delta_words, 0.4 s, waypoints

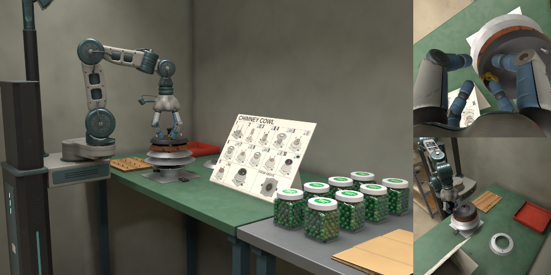R -162 245 1711, 0 100 0, 61 0 79, 48, tips 0 -36 158, 35 0 157, 0 32 156, -36 0 158. Base. Camera 437, 0 15 99, 100 1 0

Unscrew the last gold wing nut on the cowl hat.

R left 7 away 6 tipaway 0 open 7i500500501m500507502r500500500 B500500500
